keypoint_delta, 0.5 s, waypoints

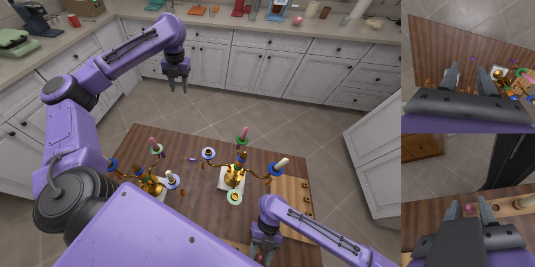R 212 714 -44, -16 69 -70, -98 0 22, 44. L -88 402 516, 0 100 0, 99 0 -17, 42. Base. Head 29 54. Camera 809, 0 81 58, 100 0 0

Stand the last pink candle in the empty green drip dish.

R500517500500500500500500500 L500500500 B500500500 E499500
